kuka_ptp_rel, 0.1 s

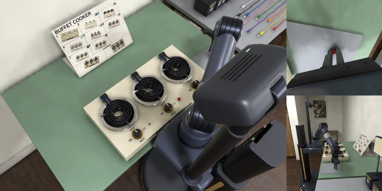R joints 60 66 58 0 56 -84, 347 -504 19, 0 1 -100, 40 -91 -1, 14. Torso joints 530. Base. Camera -62 429 1118, 37 -33 -87, -66 -75 0

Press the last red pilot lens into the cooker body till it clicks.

PTP_REL {A1 0.03, A2 -0.80, A3 0.20, A4 0.00, A5 0.59, A6 -0.03}
GRIP(8.0)
